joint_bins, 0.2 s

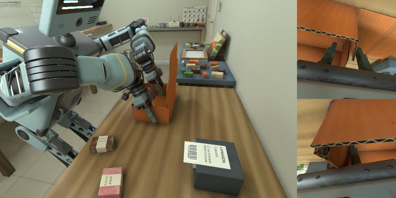R joints 149 23 -117 113 74 -75 92, 548 -109 25, 48 -15 -86, 4 99 -15, 17. L joints 147 33 -113 117 73 -68 85, 546 123 36, 47 -2 -88, 5 100 0, 50. Torso joints 286. Base. Camera 660 -635 438, -21 83 -51, 97 22 -5

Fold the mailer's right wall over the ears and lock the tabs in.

128 128 128 128 128 128 128 23 128 129 127 132 123 128 133 117 128 128 128 128
